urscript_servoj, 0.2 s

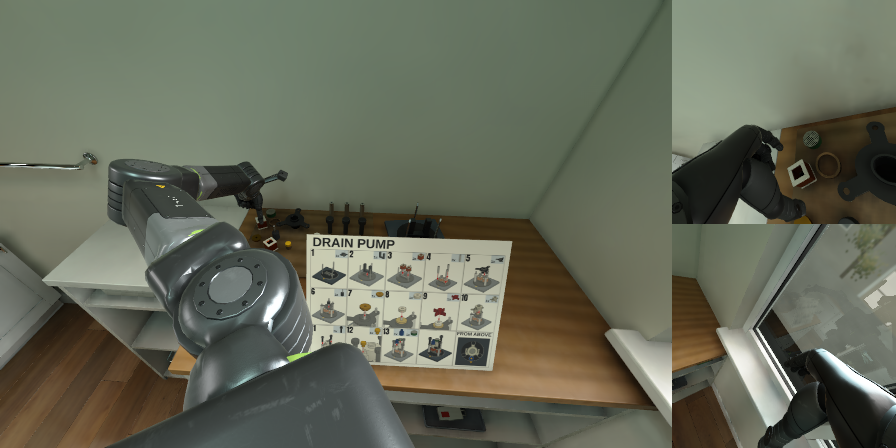R joints 107 49 -65 108 -100 103 -125, 440 -211 1309, 0 0 -100, 100 0 0, 96, tips 15 -12 123, 21 106 124, 4 106 125, -13 107 122, -28 104 102. L joints 96 113 -123 68 60 -43 69, 82 847 912, 0 -1 -100, 3 -100 1, 52, tips 15 -1 124, 14 -93 125, 6 -43 74, -10 -40 66, -21 -39 60. Torso joints 383. Base. Head 65 41. Camera 25 79 1484, 32 69 -65, 91 -42 0
servoj([1.8675, 0.8534, -1.1324, 1.8793, -1.7407, 1.7983, -2.1850]) # right
rq_move(0) # right
set_thumb([0.015, -0.012, 0.123]) # right
set_index([0.021, 0.106, 0.124]) # right
set_middle([0.004, 0.106, 0.125]) # right
set_ring([-0.013, 0.107, 0.122]) # right
set_little([-0.028, 0.104, 0.102]) # right
servoj([1.6756, 1.9781, -2.1496, 1.1899, 1.0491, -0.7424, 1.2060]) # left
rq_move(117) # left
set_thumb([0.015, -0.001, 0.124]) # left
set_index([0.014, -0.093, 0.125]) # left
set_middle([0.006, -0.043, 0.074]) # left
set_ring([-0.010, -0.040, 0.066]) # left
set_little([-0.021, -0.039, 0.060]) # left
set_torso([0.383])
set_base([0.000, 0.000, 0.0000])
set_head([1.1362, 0.7115])

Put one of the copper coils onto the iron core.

servoj([1.6780, 1.9721, -2.1572, 1.1876, 1.0481, -0.7405, 1.2126]) # left
rq_move(116) # left
set_index([0.014, -0.094, 0.125]) # left
set_ring([-0.010, -0.041, 0.066]) # left
